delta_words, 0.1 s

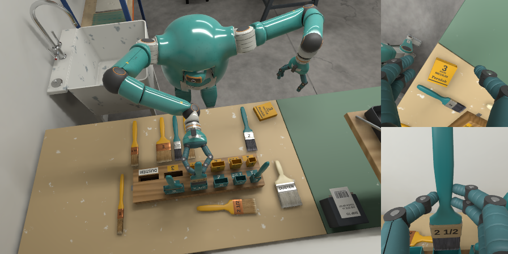R -7 735 223, 11 6 -99, -99 -2 -11, 17, tips 0 -17 144, 12 19 145, -12 16 145. L 441 834 683, 0 100 1, 62 1 -78, 92, tips 0 55 145, 12 -54 147, -12 -54 147. Base. Camera 1010, -4 88 47, 100 5 0

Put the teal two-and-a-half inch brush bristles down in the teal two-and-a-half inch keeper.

R down 12 close 14t500518492i500485495m500484493 L right 0 open 1t500500500i500500500m500500500
